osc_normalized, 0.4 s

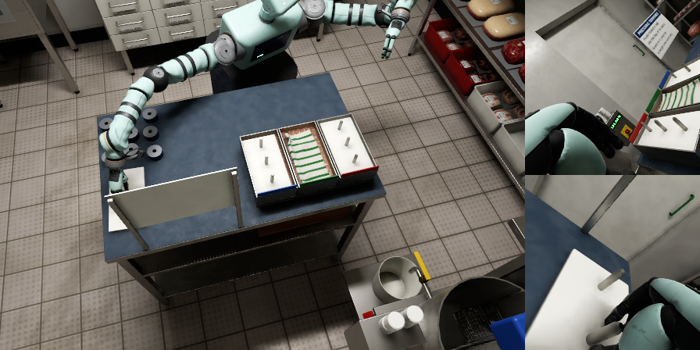R 446 -812 891, 0 0 -100, 72 -70 0, 13, tips 13 21 104, 13 58 106, 5 36 62. L 585 193 1117, 27 -34 -90, -55 71 -44, 24, tips 12 -21 105, 18 -57 105, 4 -57 105. Base. Camera 1218 -751 2075, -42 28 -87, 55 83 0

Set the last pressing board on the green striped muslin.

[0.000, -0.009, 0.005, -0.010, -0.005, -0.001, 0.91, 0.000, 0.041, 0.000, 0.001, -0.048, 0.001, 0.000, 0.000, 0.000, 0.000, 0.000, 0.000, 0.000, 0.000, 0.000, 0.41, 0.000, 0.000, 0.000, 0.000, 0.000, 0.000, 0.000, 0.000, 0.000, 0.000, 0.000, 0.000]
